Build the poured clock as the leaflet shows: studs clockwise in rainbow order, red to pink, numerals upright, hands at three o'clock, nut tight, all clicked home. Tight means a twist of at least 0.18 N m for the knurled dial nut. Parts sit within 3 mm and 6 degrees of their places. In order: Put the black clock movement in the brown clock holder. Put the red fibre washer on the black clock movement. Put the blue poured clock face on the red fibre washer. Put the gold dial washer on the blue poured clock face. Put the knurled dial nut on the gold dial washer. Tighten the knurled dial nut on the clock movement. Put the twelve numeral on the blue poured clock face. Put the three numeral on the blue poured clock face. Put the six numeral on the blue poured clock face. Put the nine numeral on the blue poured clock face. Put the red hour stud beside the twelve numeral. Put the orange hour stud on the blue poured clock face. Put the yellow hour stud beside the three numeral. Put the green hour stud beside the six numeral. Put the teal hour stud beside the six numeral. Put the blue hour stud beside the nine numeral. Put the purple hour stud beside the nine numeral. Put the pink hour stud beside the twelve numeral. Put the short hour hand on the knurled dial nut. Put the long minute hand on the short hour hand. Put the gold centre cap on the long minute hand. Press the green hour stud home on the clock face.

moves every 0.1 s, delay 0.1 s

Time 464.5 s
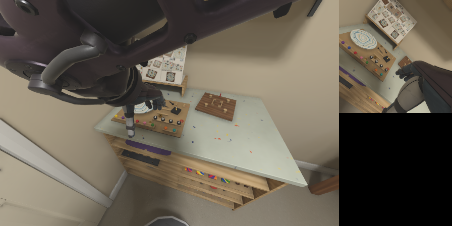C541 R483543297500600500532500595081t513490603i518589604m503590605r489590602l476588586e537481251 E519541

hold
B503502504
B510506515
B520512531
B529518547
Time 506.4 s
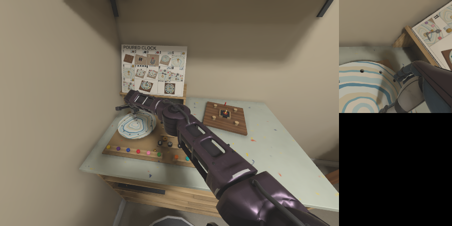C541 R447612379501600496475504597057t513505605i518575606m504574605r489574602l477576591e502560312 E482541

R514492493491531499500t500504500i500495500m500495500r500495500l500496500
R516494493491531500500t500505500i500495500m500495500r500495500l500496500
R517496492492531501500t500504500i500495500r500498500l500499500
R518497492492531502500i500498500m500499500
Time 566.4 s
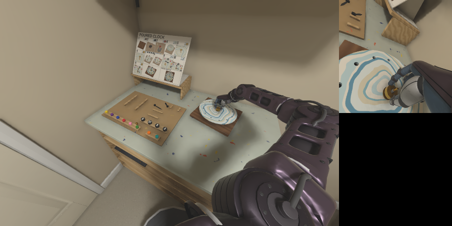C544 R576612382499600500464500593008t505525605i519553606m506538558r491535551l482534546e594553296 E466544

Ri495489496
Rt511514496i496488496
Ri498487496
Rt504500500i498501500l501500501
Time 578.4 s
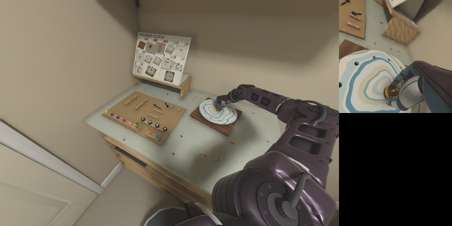C544 R576612382499600500464500593012t511522605i513555606m506538558r491535552l482534547e594553296 E466544

Rt503498500i499503500
Rt502496500i500505500
Rt499497499i502503499
Rt492499499i507501499
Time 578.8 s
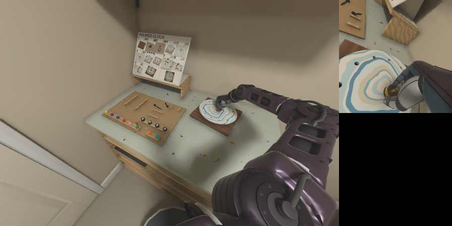C544 R576612382499600500464500593017t514519605i513559606m506538558r491535552l482534547e594553296 E466544

Rt486503500i512497500
Rt485507500i514494500
Rt491508500i509492500
Rt500511500i501490499
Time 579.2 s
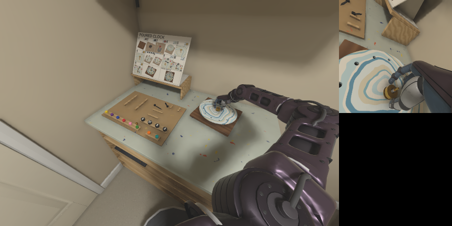C544 R576612382499600500464500593010t499524605i527554605m506538558r491535552l482534547e594553296 E466544

Rt508513499i494487497
Rt510513498i492487496
Rt511508499i493490497
Rt512508499
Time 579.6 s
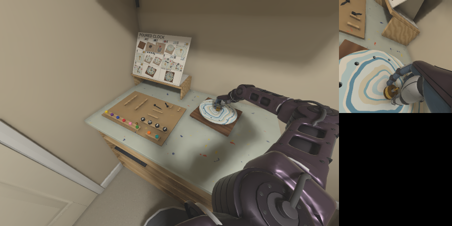C544 R576612382499600500464500593004t501527605i524550606m506538558r491535552l482534547e594553296 E466544

Rt512508498i494490496
Rt512510497i494490495
Rt512511496i493490495
Rt513512496
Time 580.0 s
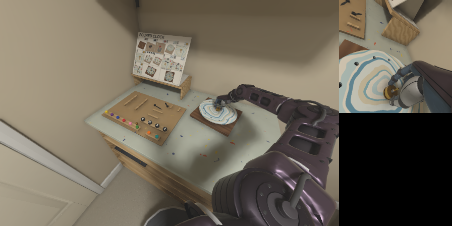C544 R576612382499600500464500593009t504524605i520553605m506538558r491535552l482534547e594553296 E466544

Ri495488496
Rt511515496i497487496
hold
Rt504500500i498501500
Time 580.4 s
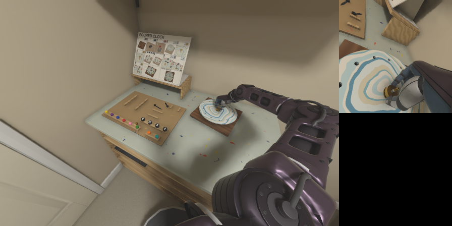C544 R576612382499600500464500593012t513522605i513555606m506538558r491535552l482534547e594553296 E466544

Rt502497499i498504500
Rt500496499i499504499
Rt495498499i504502499
Rt489501500i511499500
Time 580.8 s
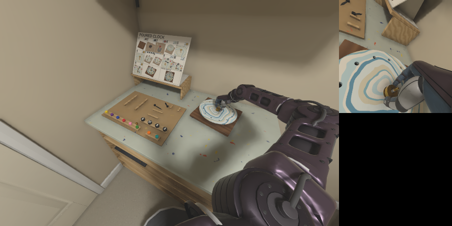C544 R576612382499600500464500593017t512519604i514559605m506538558r491535552l482534547e594553296 E466544

Rt485506500i514495500
Rt488508500i511493500
Rt496509500i504491499
Rt505512499i497489498
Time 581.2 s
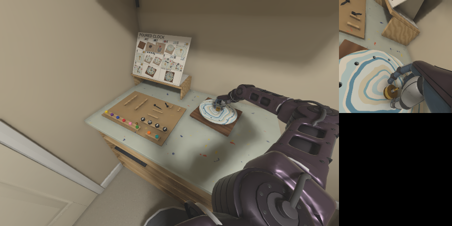C544 R576612382499600500464500593007t498526604i527553605m506538558r491535552l482534547e594553296 E466544

Rt510513499i493487497
Rt512509499i494490497
Ri494491497
Rt512508498
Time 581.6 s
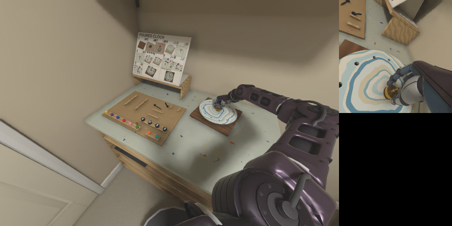C544 R576612382499600500464500593004t502528605i524550605m506538558r491535552l482534547e594553296 E466544

Rt512509498i494491496
Rt512510497i494490496
Rt512511496i494490495
Ri494489496
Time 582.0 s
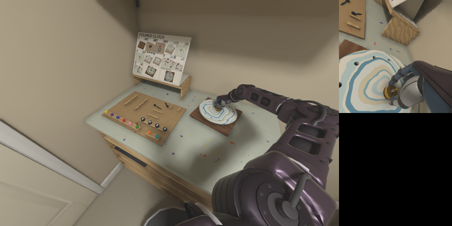C544 R576612382499600500464500593009t507524605i520553606m506538558r491535552l482534547e594553296 E466544

Rt510514496i495488496
Rt509514496
Rt504500500i498501500
Rt502497500i499504500
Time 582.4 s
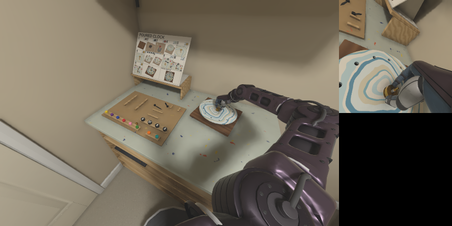C544 R576612382499600500464500593011t513523605i513555606m506538558r491535552l482534547e594553296 E466544

Rt501496500i499505500
Rt498497499i502503499
Rt491499500i508501500
Rt486504500i513496500
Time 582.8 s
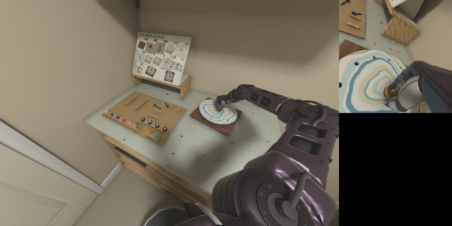C544 R576612382499600500464500593017t509519605i517559605m506538558r491535552l482534547e594553296 E466544

Rt485507500i513494500
Rt492509499i507492499
Rt502511499i500490498
Rt510513499i494487497
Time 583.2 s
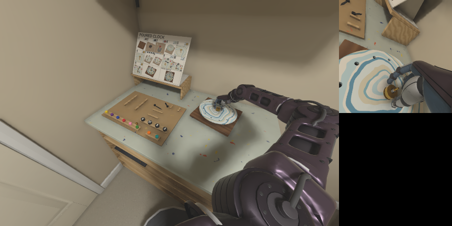C544 R576612382499600500464500593004t499528604i527551605m506538558r491535552l482534547e594553296 E466544

Rt511512498i493487496
Rt511507499i494491497
Rt511507499i494491497
Rt511508498i493491496
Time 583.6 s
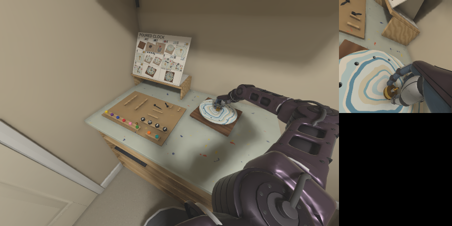C544 R576612382499600500464500593004t502528605i524550605m506538558r491535552l482534547e594553296 E466544

Rt512509497
Rt513510497i494490496
Rt512512496i494490496
Rt512513496i495489496
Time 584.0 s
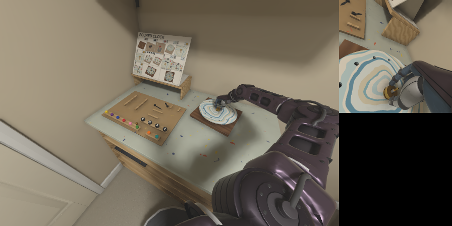C544 R576612382499600500464500593009t507524605i518553606m506538558r491535552l482534547e594553296 E466544

hold
Ri499487496
Rt503498500i498503500
Rt502496500i498505500
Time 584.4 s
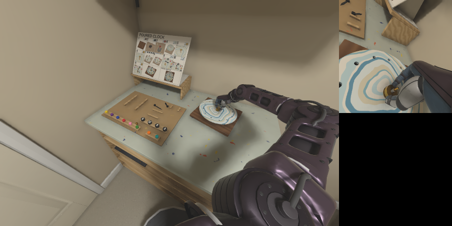C544 R576612382499600500464500593012t513522605i513555606m506538558r491535552l482534547e594553296 E466544

Rt500496500i500505500
Rt494498500i506502500
Rt488502500i512498500
Rt485506500i514494500
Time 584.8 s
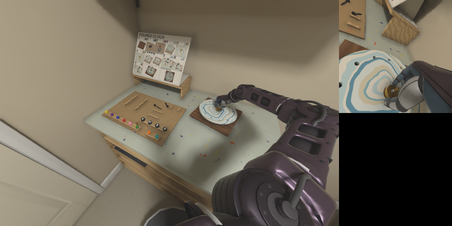C544 R576612382499600500464500593017t508519605i518559606m506538558r491535552l482534547e594553296 E466544

Rt490508499i510493499
Rt498510499i502491499
Rt507512499i496488498
Rt510513498i492487496
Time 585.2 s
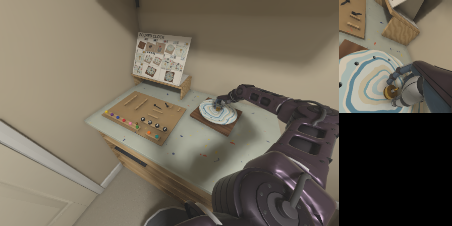C544 R576612382499600500464500593003t500528605i526550605m506538558r491535552l482534547e594553296 E466544

Rt511508499i493490497
Rt511508499
Rt512508498i495491496
Rt512510498i495491496
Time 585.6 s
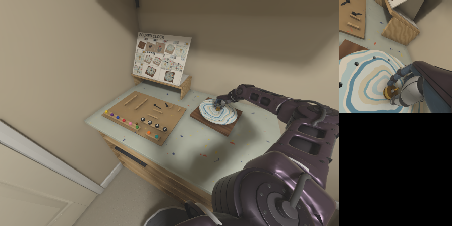C544 R576612382499600500464500593005t502527605i523551606m506538558r491535552l482534547e594553296 E466544

Rt512510497i494490496
Rt512511496
Rt512512496i495489496
Rt511514496i496488496
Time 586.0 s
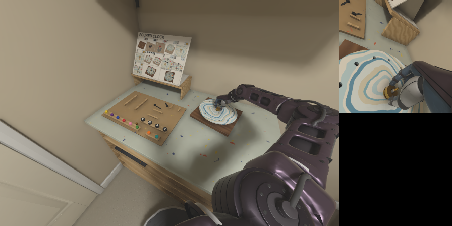C544 R576612382499600500464500593010t508523605i517554606m506538558r491535552l482534547e594553296 E466544

hold
Rt504500500i497501500
Rt503497499i499504499
Rt502496499i499505499
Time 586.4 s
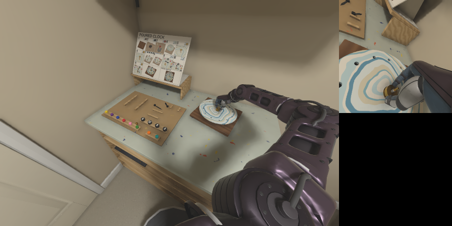C544 R576612382499600500464500593014t514521605i513557605m506538558r491535552l482534547e594553296 E466544

Rt497497499i503503499
Rt490500500i509500500
Rt485505500i514495500
Rt486507500i513493500
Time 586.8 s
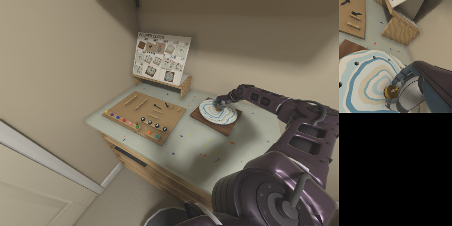C544 R576612382499600500464500593016t505520604i521558605m506538558r491535552l482534547e594553296 E466544

Rt494509500i506492500
Rt503511500i497489499
Rt510514499i492487497
Rt512509500
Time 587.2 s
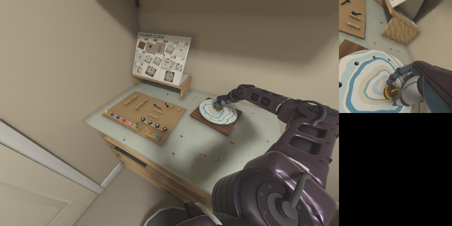C544 R576612382499600500464500593003t500528605i525550606m506538558r491535552l482534547e594553296 E466544

Rt511508499
Rt512508498i495491496
Ri494490496
Rt512510497
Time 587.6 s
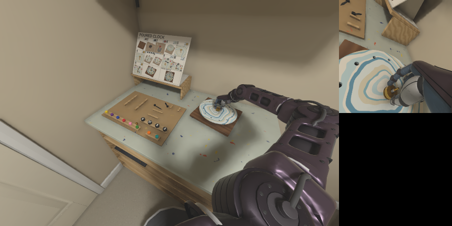C544 R576612382499600500464500593006t503526605i523551606m506538558r491535552l482534547e594553296 E466544

Rt512511496i494490495
R499500499t512512496i494489495
Rt512513496
Ri497487496
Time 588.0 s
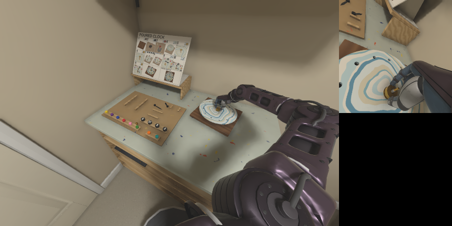C544 R576612382499600500464500593011t509523605i515554605m506538558r491535552l482534547e594553296 E466544

Rt505501500i497501500
Rt504498499i498503500
Rt503496500i499504500
Rt499497500i501503500
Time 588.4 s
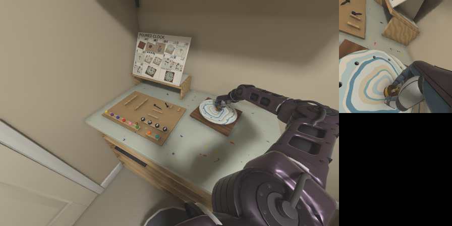C544 R576612382499600500464500593015t514521604i512558605m506538558r491535552l482534547e594553296 E466544

Rt492499500i507501500
Rt486503500i512497500
Rt485507500i514494500
Rt491508500i509493500
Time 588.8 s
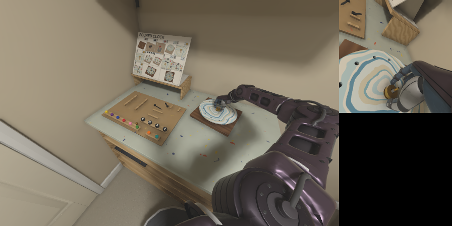C544 R576613382499600500464500593014t502521605i524557606m506538558r491535552l482534547e594553296 E466544

Rt500510499i501491498
Rt508513499i494487497
Rt511513498i492486496
Rt512508499i494490497
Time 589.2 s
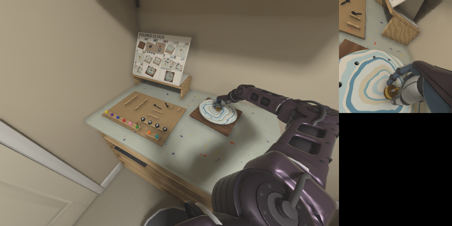C544 R576613382499600500465500593003t500528605i525550605m506538558r491535552l482534547e594553296 E466544

Ri494491497
Rt512508498i494491496
Rt512510497i494490495
Ri494490495
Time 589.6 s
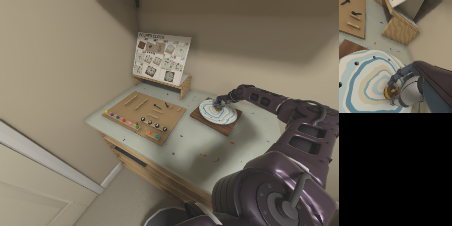C544 R576612382499600500464500593007t503525605i522552606m506538558r491535552l482534547e594553296 E466544

Rt512512496i494489495
Rt512513496i494489496
hold
Rt509515495
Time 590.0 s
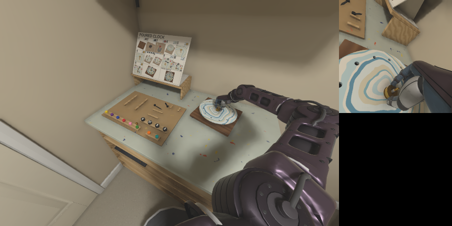C544 R576613382499600500464500593012t510522605i514555605m506538558r491535552l482534547e594553296 E466544

Rt504500499i498502500
Rt503497499i499505500
Rt501496500
Rt495498500i504502500
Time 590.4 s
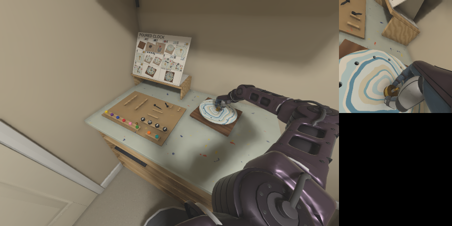C544 R576613382499600500464500593016t514520604i512559605m506538558r491535552l482534547e594553296 E466544

Rt488501500i510499500
Rt485506500i514495500
Rt488508500i511493500
Rt496509500i504491499
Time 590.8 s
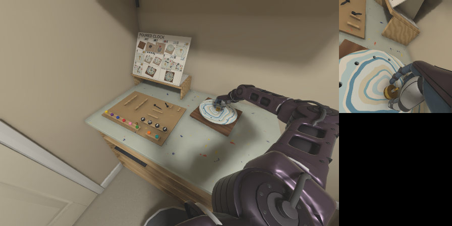C544 R576613382499600500464500593011t500523605i526555606m506538558r491535552l482534547e594553296 E466544

Rt505512499i497488498
Rt510513498i493486496
Rt512509499i494490497
Ri494490496
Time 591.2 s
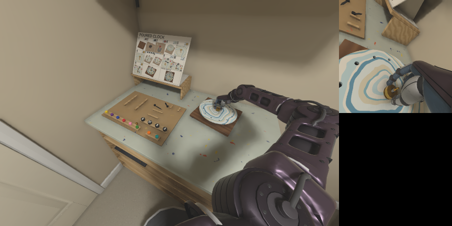C544 R576613382499600500465500593003t501528604i525550605m506538558r491535552l482534547e594553296 E466544

Rt512508498i494491496
Ri493491496
Rt512510497
Rt513511497i494490496
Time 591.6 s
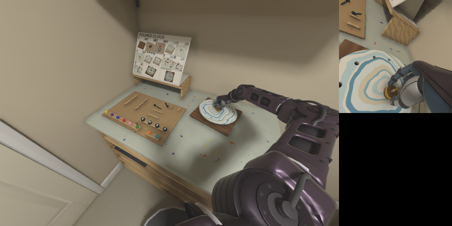C544 R576613382499600500464500593008t504525605i520553606m506538558r491535552l482534547e594553296 E466544

Rt512513496i494489496
Rt512514496
hold
Rt505500500i498501500
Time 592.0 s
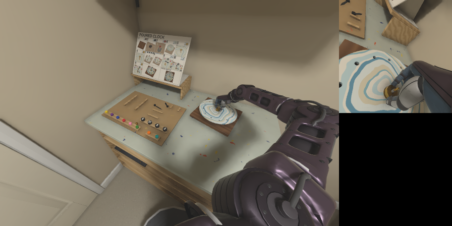C544 R576613382499600500464500593012t511522605i513555606m506538558r491535552l482534547e594553296 E466544

Rt503498499i499503500
Rt502496499i499504499
Rt497497499i502503499
Rt491500500i508501500
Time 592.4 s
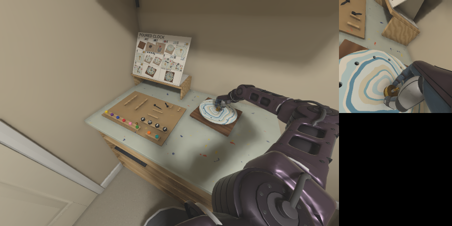C544 R576612382499600500464500593017t514519604i513559605m506538558r491535552l482534547e594553296 E466544

Rt486504500i513497500
Rt486507500i513493500
Rt492508500i507492500
Rt501511500i499490499
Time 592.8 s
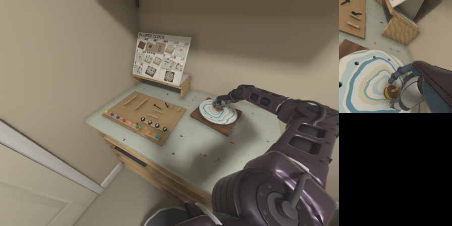C544 R576613382499600500464500593009t498524605i527554605m506538558r491535552l482534547e594553296 E466544

Rt509513499i494487497
Rt511513498i493487496
Rt512508499i494490497
hold
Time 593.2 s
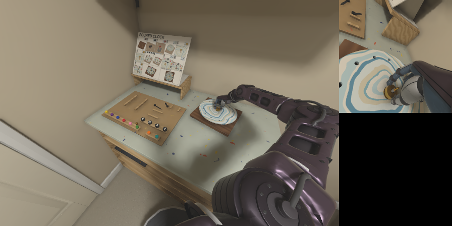C544 R576613382499600500465500593004t501528605i525550606m506538558r491535552l482534547e594553296 E466544

Rt512508498i494490496
Rt512509497i493490495
Rt513510496i493490495
Ri493489495
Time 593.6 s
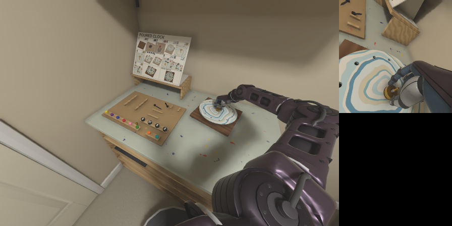C544 R576613382499600500464500593009t505524605i520553606m506538558r491535552l482534547e594553296 E466544

Rt512513496i495488496
Rt510515496
Ri499487496
Rt503499500i498502500
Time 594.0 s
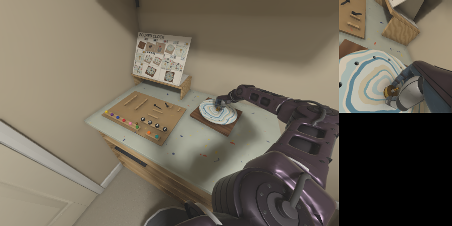C544 R576613382499600500464500593012t512522605i513555606m506538558r491535552l482534547e594553296 E466544

Rt503497500i499505500
Rt500497500
Rt495499499i506502499
Rt488502500i512498500
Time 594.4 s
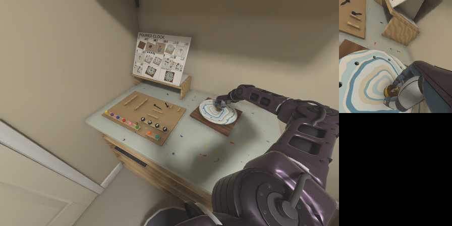C544 R576612382499600500464500593017t511520605i515559605m506538558r491535552l482534547e594553296 E466544

Rt485506500i514494500
Rt489507500i510493500
Rt498510499i502491499
Rt507512499i495488498
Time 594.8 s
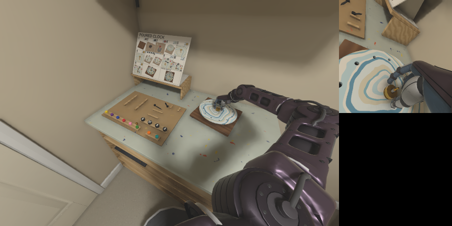C544 R576613382499600500464500593005t499527605i527551605m506538558r491535552l482534547e594553296 E466544

Rt510513498i492486496
Rt512508500i494489497
Rt511508499i494490496
Rt512509498
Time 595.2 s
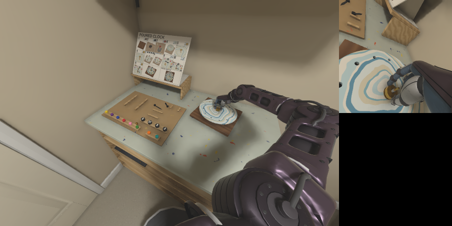C544 R576612382499600500464500593005t502527605i524551606m506538558r491535552l482534547e594553297 E466544

Rt512510497i494490495
Ri493490495
Rt512511496
Rt512513496i494488496
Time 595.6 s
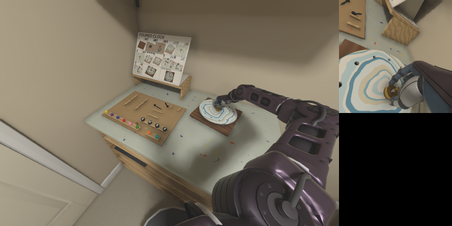C544 R576613382499600500464500593010t505524605i518554605m506538558r491535552l482534547e594553296 E466544

Rt511514496
Rt510515496i498487496
Rt505500500i498501500
Rt503497500i499503500
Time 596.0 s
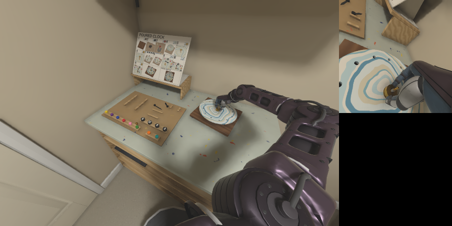C544 R576613382499600500464500593012t513523605i513556606m506538558r491535552l482534547e594553296 E466544

Rt501496500i499504500
Rt497497499i504502499
Rt490500499i509500499
Rt485505500i514496500
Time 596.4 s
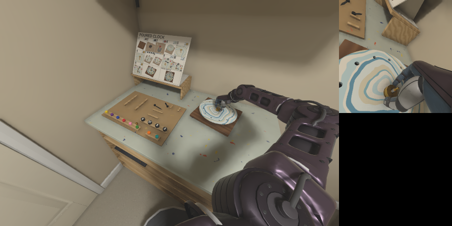C544 R576612382499600500464500593017t510519604i516559605m506538558r491535552l482534547e594553296 E466544

Rt486507500i512494500
Rt494509500i506492500
Rt504511499i498489498
Rt510513499i493486497
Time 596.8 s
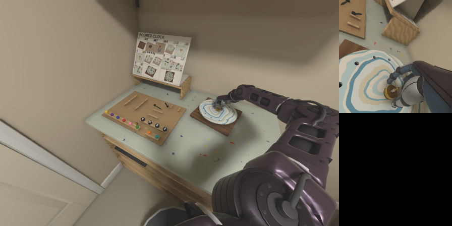C544 R576613382499600500464500593004t499528605i527551605m506538558r491535552l482534547e594553296 E466544

Rt512509499
Ri494491497
Rt512508498i494491496
R499500499i493491496
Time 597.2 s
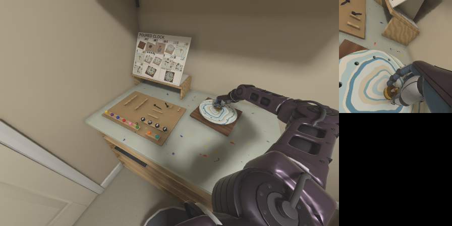C544 R576612382499600500464500593005t503527605i523551606m506538558r491535552l482534547e594553296 E466544

Rt512509497
Rt512511497i494490496
Rt512512496i495489495
Rt511513496i495488496
